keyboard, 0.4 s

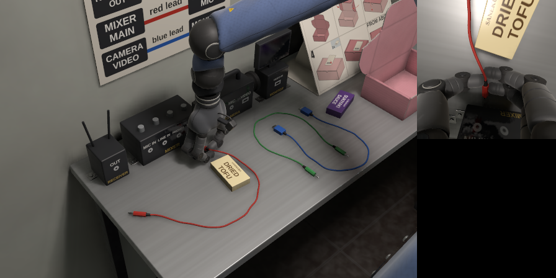R -5 902 917, -1 100 0, -68 -1 -74, 0, tips 0 -14 157, 15 3 158, -15 13 159. Base. Camera 903, 0 68 73, 100 0 0

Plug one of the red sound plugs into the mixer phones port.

> r29 thumb 0 -2 2 middle 0 1 0
